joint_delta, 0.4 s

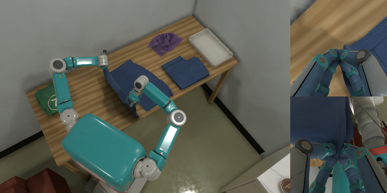R joints 96 21 -59 84 113 -96 -111, 352 53 1001, -35 17 -92, -90 -34 27, 6, tips 0 -13 119, 5 0 122, 0 6 124, -9 0 122. L joints 102 76 -106 99 -104 72 28, 542 444 914, 30 39 -87, 92 -37 15, 0, tips 0 6 122, 3 0 125, 0 -6 125, -10 0 119. Torso joints 362. Base. Camera -158 -381 2351, 40 25 -88, 54 -84 0

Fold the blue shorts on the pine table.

R515516496420510465422494t500523482i462500455m500458450r540500457 L496457511441515502483500t500470472i456500447m500543446r535500466 T497 B500500500
